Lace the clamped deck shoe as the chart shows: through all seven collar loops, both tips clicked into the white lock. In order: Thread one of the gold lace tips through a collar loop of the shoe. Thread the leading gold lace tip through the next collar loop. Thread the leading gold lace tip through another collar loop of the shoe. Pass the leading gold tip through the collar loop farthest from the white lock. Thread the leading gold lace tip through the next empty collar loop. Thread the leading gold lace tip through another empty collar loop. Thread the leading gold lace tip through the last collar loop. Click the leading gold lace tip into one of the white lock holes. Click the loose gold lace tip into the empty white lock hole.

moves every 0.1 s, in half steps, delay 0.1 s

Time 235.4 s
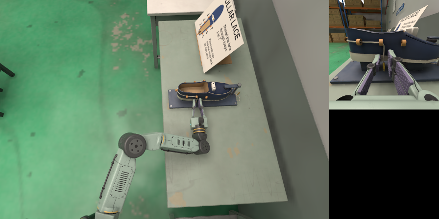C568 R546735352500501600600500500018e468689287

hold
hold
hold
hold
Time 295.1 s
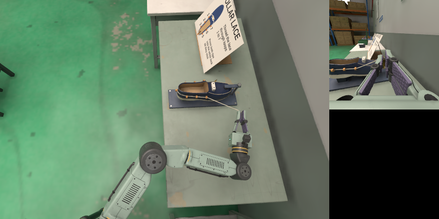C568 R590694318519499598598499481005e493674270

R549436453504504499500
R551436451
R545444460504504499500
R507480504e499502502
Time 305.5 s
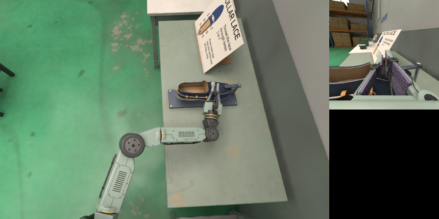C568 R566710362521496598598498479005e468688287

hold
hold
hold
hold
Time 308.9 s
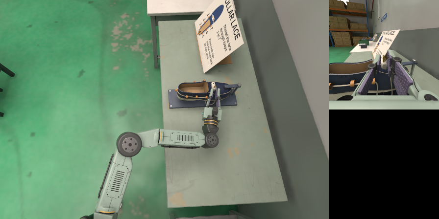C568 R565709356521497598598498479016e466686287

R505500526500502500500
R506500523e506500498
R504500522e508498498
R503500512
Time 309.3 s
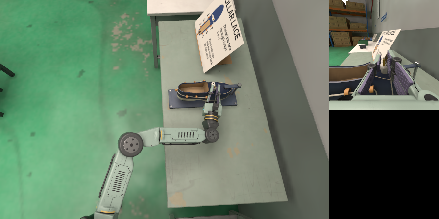C568 R566709361521497598598498479016e467687287

hold
hold
R498500501500500500493
hold
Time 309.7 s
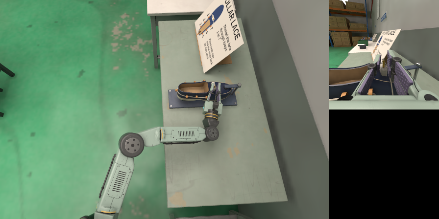C568 R566709362521497598598498478016e467687287

R500500500
hold
R500500500498500501492
hold
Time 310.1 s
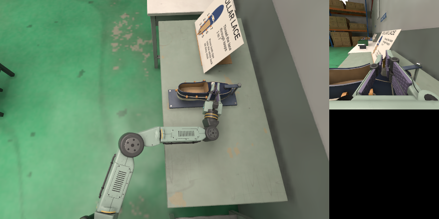C568 R566709362521497598598498479007e467687287

R500500500500500500500
hold
hold
hold
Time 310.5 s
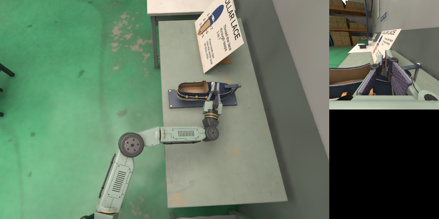C568 R566709362521498598598499479005e467687287

R500502500
R500504500
R500506500
R500508500
R502510499
R502510499
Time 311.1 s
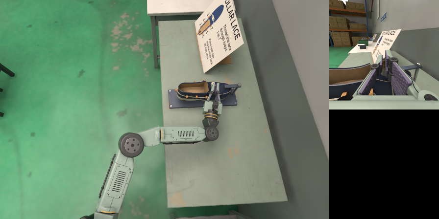C568 R566710362521497598598498479005e467687287

hold
R500508500
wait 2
R502504499
R502500499
hold
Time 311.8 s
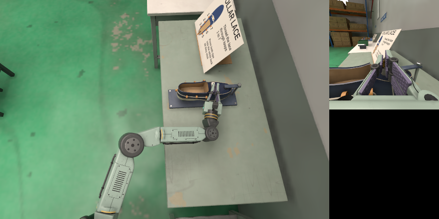C568 R566710362521497598598498479005e467687287

R500498500
hold
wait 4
R502496499
hold
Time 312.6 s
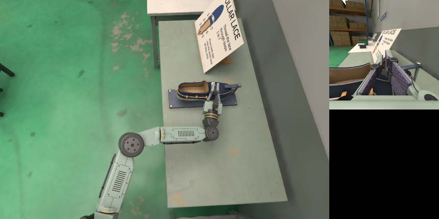C568 R566710362521498598598499479005e467687287

hold
hold
R499498498502500499510
hold
hold
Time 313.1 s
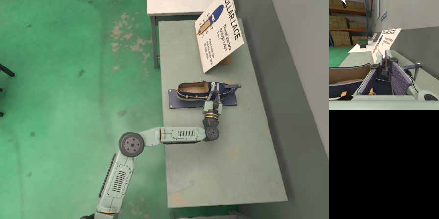C568 R566710362521497598598499479007e467687287

hold
R500504500
R496500487
R494496471
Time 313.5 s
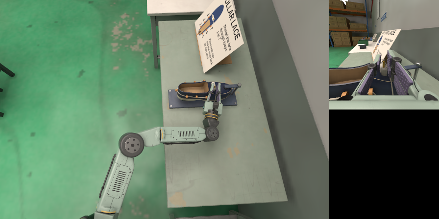C568 R566710361521497598598499479016e467687287

R492494465
R491494469
R495496481
hold
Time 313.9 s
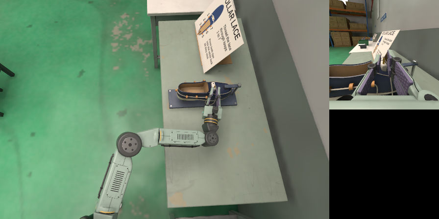C568 R564708355521497598598499479016e465685287

hold
hold
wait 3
R500502500
hold
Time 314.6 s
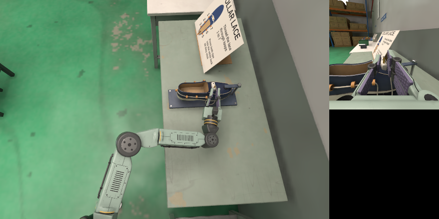C568 R564708354521497598598499479016e465685287

hold
hold
R501470489497522505500
R502444477496544509500
R493436469497552511500e385450503
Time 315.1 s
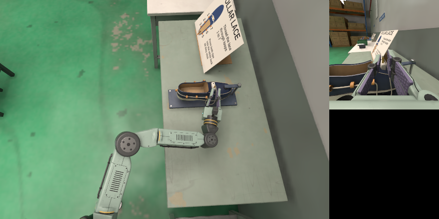C568 R565703352536499593593501464016e456679288

R492448463496556514500e376478503
R485466463494556514500e381492498
R477476461494556514500e388480486
R467480455494556514500e393466474
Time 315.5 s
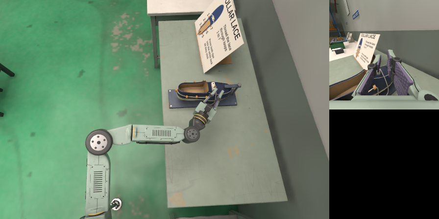C568 R562695345565507575575507434016e431674286

R457484452493558512500e401460465
R447486452494558510500
R435488452494558510500
R424490451494558510500
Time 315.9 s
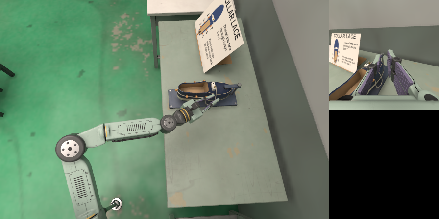C568 R553692335589517542541509409016e411667278

R411492448494558510500
R400494447493558506500e434510471
R390494448493558504500e437538482
R378498451492558500500e443550489
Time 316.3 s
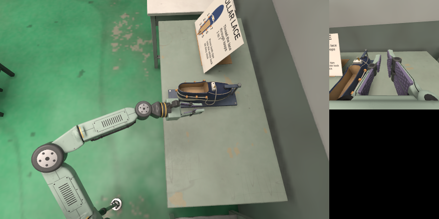C568 R533690323597523502501506400016e397668271

R370500451491556498500e452550491
R386500457490548494500e467542495
R405502466492540494500
R443502481495526495500
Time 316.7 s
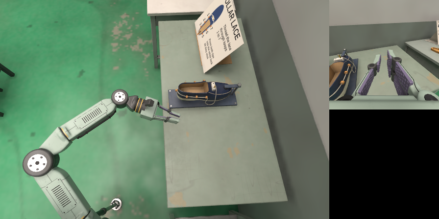C568 R508690313592520466465501406016e388677269

R479500493
hold
hold
hold
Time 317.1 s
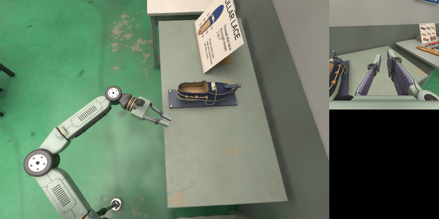C568 R504690312589518459458500409016e388678270

B500501499
B501503498
B501505497
B502507496
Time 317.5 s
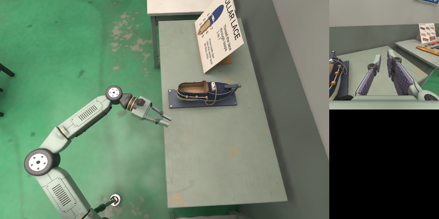C568 R504690312589518458458500409016e388678271

B502509495
B503511493
B503513492
B504515491
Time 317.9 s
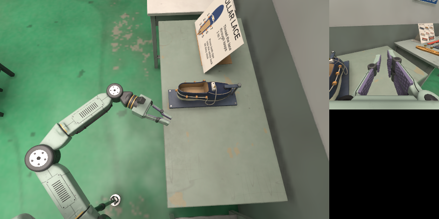C568 R504690314588518457456500410016e388678275

B504517490
B504519488
B505521487
B506523486
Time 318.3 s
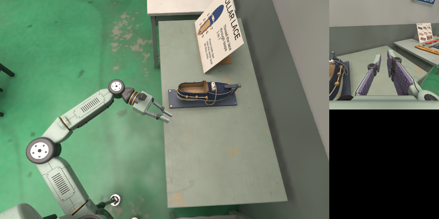C568 R505690317587518454453500412016e387678282

B506525485
B506526484
B507527483
R499500498 B508529482
